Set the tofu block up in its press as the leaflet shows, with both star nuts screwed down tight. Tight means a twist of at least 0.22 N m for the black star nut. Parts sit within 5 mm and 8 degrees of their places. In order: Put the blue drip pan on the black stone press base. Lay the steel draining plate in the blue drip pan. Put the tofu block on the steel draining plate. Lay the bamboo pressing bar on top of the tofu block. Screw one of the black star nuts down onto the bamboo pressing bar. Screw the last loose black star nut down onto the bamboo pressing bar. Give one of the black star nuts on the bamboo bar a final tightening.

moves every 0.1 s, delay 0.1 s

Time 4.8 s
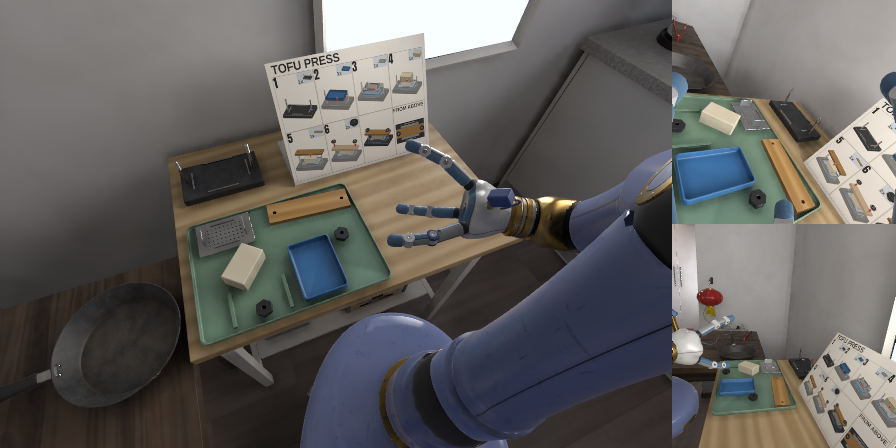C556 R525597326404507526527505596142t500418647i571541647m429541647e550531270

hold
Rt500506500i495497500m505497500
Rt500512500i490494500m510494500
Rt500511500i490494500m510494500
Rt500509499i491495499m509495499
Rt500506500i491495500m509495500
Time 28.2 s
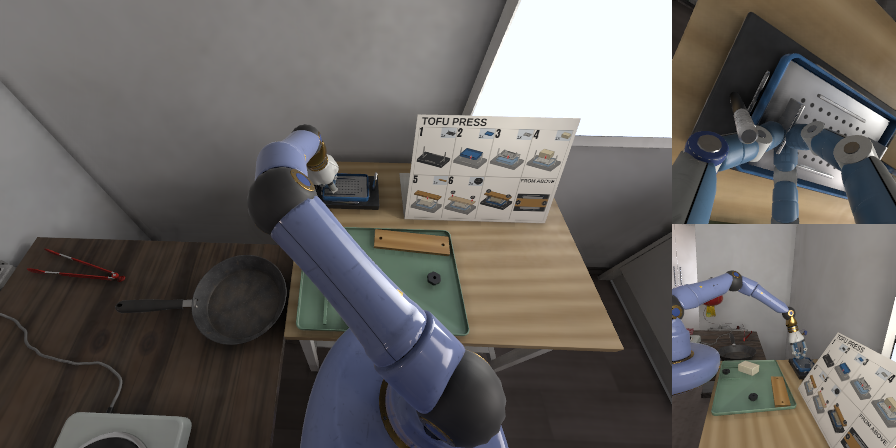C556 R494680408520593530598480494000t500491646i505505646m495505646e480586316

Rt500499499i501500499m499500499
Rt500499499i501500499m499500499
Rt500498499i502501499m499501499
R500500500
R500499500m499500499
R500488500t500501500m499500500
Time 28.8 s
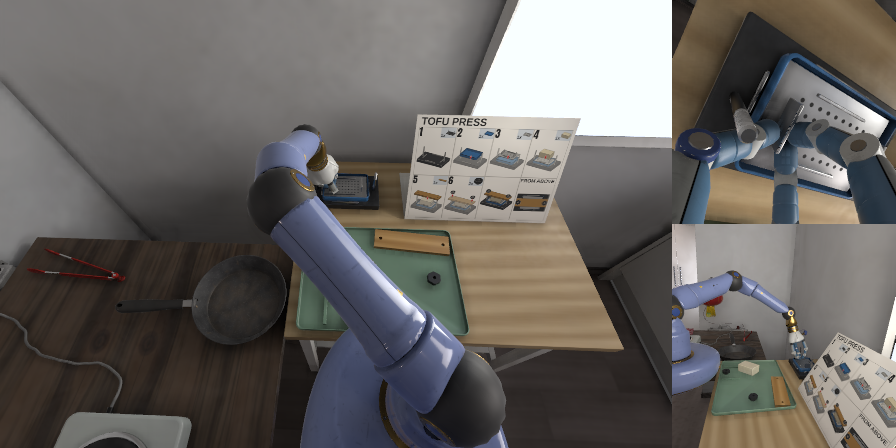C556 R494680408521593530598480494007t500487645i508507645m492506646e480586316

R500475499499499500500
R502469489497489499500e505473488
R504468477495477499500t500499501i502500501m497501501e511458481
R505476465494466498500t500498501i503500501
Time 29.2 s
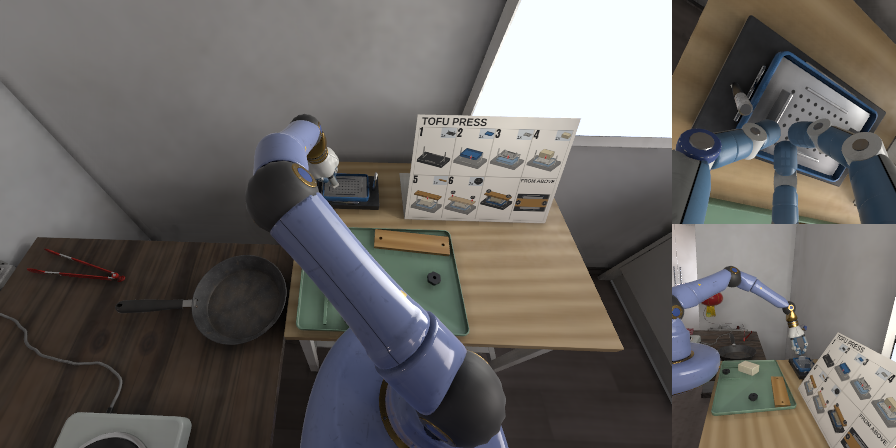C556 R494671405519594530598480502007t500488645i509507645m491506646e482579313

R506488458494459498500t500498501i503500501
R506496455494455497500
R505499454495454497500m499500500
R505502453495453497500i501500500m499500500
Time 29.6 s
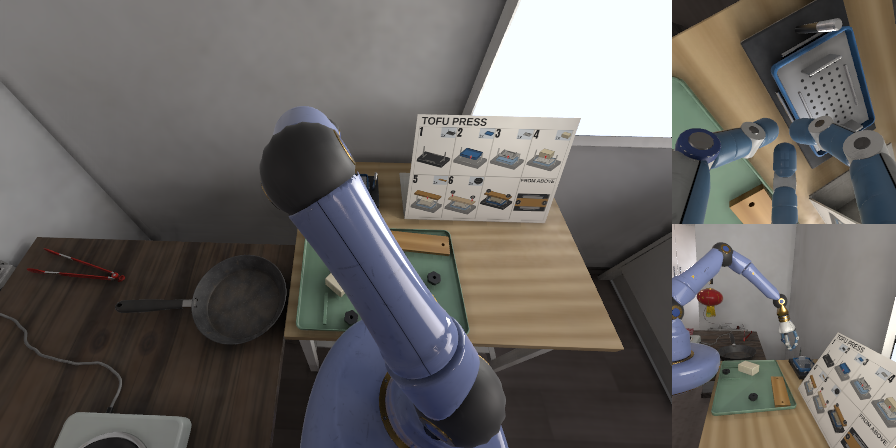C556 R496664389505595530580479557011t500486646i511507646m489507646e494557304

R505504453495453496500
R505505454495452496500
R505507455494452497500
R505509456494453498500
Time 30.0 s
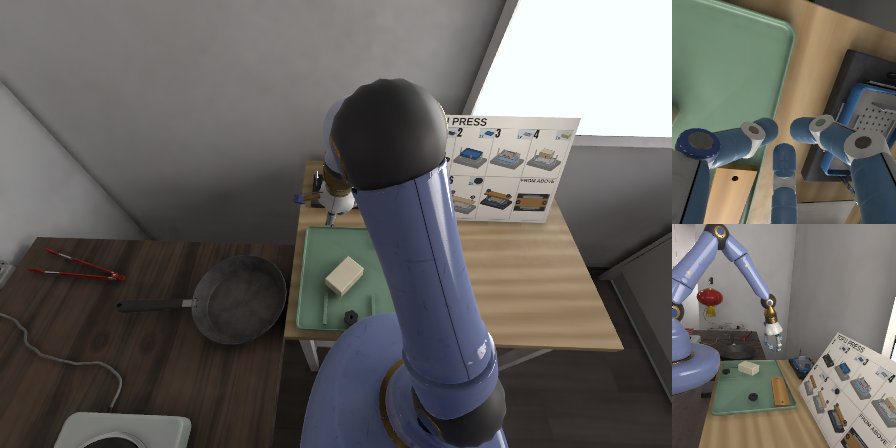C556 R497666368491597522521480596012t500486646i512507646m488507646e511544301

R505511456494453499500
R504513457494454500500
R504513461495458502500
R503514471496468503500
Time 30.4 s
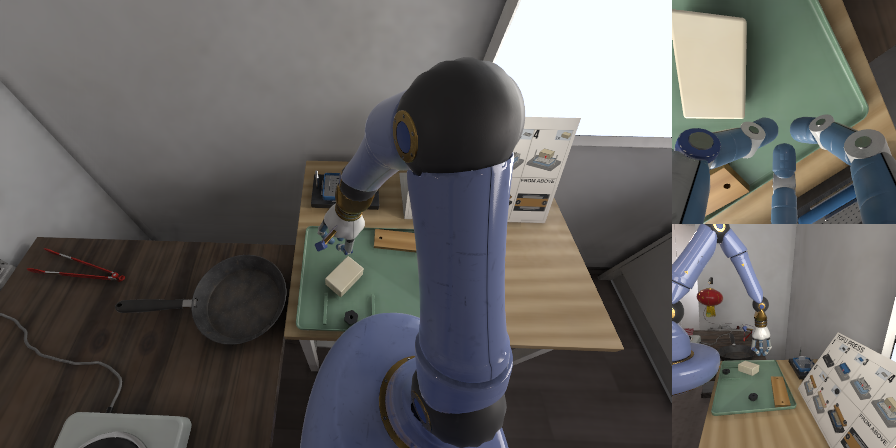C556 R499670349484598506454487588012t500486646i512507646m488507646e524541301

R502514483498482502500
R501510492499492501500
hold
hold
